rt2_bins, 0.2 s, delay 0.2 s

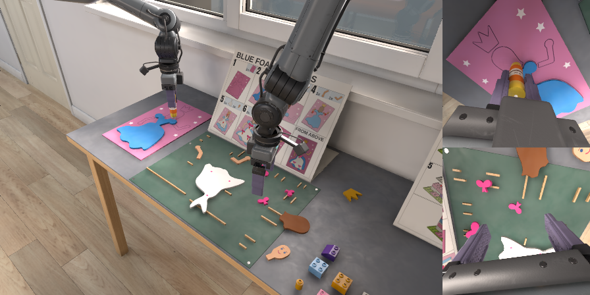R 9 -478 800, 0 0 -100, -100 2 0, 94. L 309 -50 786, 0 0 -100, -94 -34 0, 26. Base. Camera -641 -607 1391, 75 28 -60, 36 -93 0

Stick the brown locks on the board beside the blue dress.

0 116 100 130 128 128 128 1 128 128 128 128 128 128 214 128 128 128
